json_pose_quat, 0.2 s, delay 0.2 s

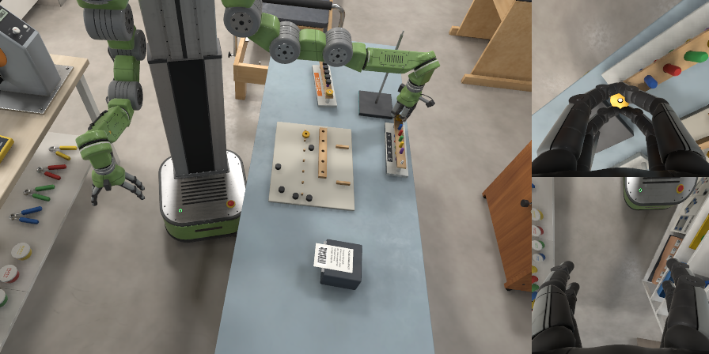R 423 -262 62, 0 0 -100, 0 100 0, 126, tips 18 -74 147, 18 74 147, -18 74 147, -18 -74 147. L 231 797 78, -1 0 -100, 59 -81 0, 0, tips 20 0 144, 18 -6 146, -18 -7 145, -18 7 146. Base. Camera 1169 34 1143, -56 15 -82, 18 98 5
{"right": {"position": [0.423, -0.262, 0.062], "rotation": [0.000, 0.000, 1.000, -0.001], "gripper": 0.126, "thumb": [0.018, -0.074, 0.147], "index": [0.018, 0.074, 0.147], "middle": [-0.018, 0.074, 0.147], "ring": [-0.018, -0.074, 0.147]}, "left": {"position": [0.231, 0.797, 0.078], "rotation": [0.001, -0.951, -0.309, 0.003], "gripper": 0.000, "thumb": [0.020, 0.000, 0.144], "index": [0.018, -0.006, 0.146], "middle": [-0.018, -0.007, 0.145], "ring": [-0.018, 0.007, 0.146]}, "base": [0.000, 0.000, 0.000]}

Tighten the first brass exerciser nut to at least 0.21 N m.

{"right": {"position": [0.423, -0.263, 0.062], "rotation": [0.000, 0.000, 1.000, 0.000]}, "left": {"position": [0.232, 0.795, 0.085], "rotation": [-0.001, -0.870, -0.493, -0.001], "gripper": 0.024, "thumb": [0.018, 0.019, 0.147], "index": [0.018, -0.022, 0.147], "middle": [-0.018, -0.021, 0.147], "ring": [-0.018, 0.019, 0.146]}}
